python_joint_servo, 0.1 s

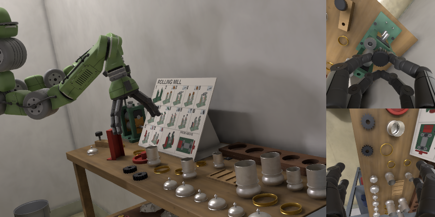R joints 45 -24 92 57 120 148 75, 380 -499 184, 15 -15 -98, 99 1 14, 126, tips 18 -74 147, 18 74 147, -18 74 147, -18 -74 147. L joints -13 29 53 36 67 -151 -66, 623 57 202, 6 -8 -99, 80 60 0, 24, tips 18 19 145, 18 -21 146, -18 -4 146, -18 5 146. Torso joints 705. Base. Camera -193 -1706 430, 48 86 -16, 84 -51 -17
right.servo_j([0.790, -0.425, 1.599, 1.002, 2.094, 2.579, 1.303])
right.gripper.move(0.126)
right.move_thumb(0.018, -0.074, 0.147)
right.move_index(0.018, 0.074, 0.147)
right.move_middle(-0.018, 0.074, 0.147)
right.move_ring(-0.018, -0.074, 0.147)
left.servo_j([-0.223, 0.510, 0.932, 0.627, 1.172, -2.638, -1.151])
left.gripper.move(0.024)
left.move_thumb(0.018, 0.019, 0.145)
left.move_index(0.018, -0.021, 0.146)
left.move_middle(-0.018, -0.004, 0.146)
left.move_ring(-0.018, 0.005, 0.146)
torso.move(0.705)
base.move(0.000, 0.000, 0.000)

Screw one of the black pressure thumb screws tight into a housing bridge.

right.servo_j([0.791, -0.426, 1.601, 1.001, 2.093, 2.581, 1.301])
left.servo_j([-0.220, 0.532, 0.898, 0.638, 1.306, -2.756, -1.531])
left.gripper.move(0.009)
left.move_thumb(0.018, -0.014, 0.126)
left.move_index(0.018, 0.025, 0.116)
left.move_middle(-0.018, 0.041, 0.107)
left.move_ring(-0.018, -0.040, 0.108)
